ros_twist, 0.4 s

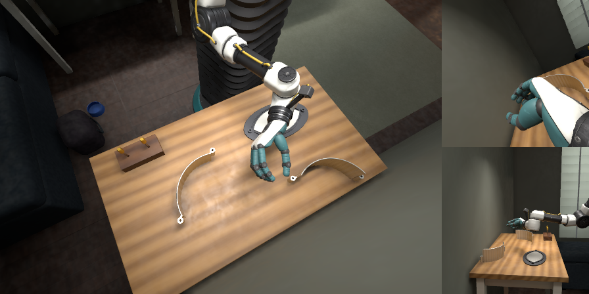R 561 -473 179, 87 -43 -26, -40 -90 16, 30, tips 15 24 125, 21 69 125, 4 69 125, -12 70 122, -27 71 109. Base. Camera 545 -677 693, -24 27 -93, 68 73 3

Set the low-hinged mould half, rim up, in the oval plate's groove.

twist: {linear: {x: 0.021, y: 0.032, z: 0.019}, angular: {x: -0.46, y: -0.11, z: 0.42}}
gripper: {position: 0.030}
thumb: {thumb_x: 0.000, thumb_y: 0.000, thumb_z: 0.000}
index: {index_x: 0.000, index_y: 0.000, index_z: 0.000}
middle: {middle_x: 0.000, middle_y: 0.000, middle_z: 0.000}
ring: {ring_x: 0.000, ring_y: 0.000, ring_z: 0.000}
little: {little_x: 0.000, little_y: 0.000, little_z: 0.000}
cmd_vel: {linear: {x: 0.000, y: 0.000}, angular: {z: 0.000}}
